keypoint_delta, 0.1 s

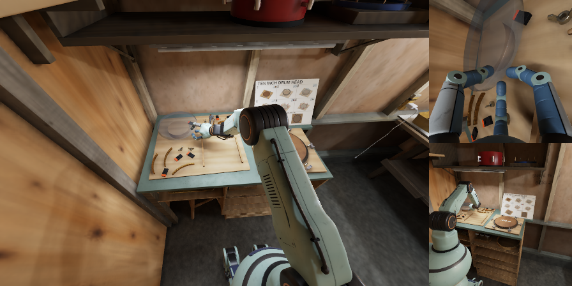R -126 636 629, -76 48 44, 41 88 -25, 22, tips 0 -21 146, 15 10 146, -15 11 146. Base. Head -5 50. Camera 707, 0 77 64, 100 0 0

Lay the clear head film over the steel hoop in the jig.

R524485490506513496494487504t500505498i496496498m504496498 E500500
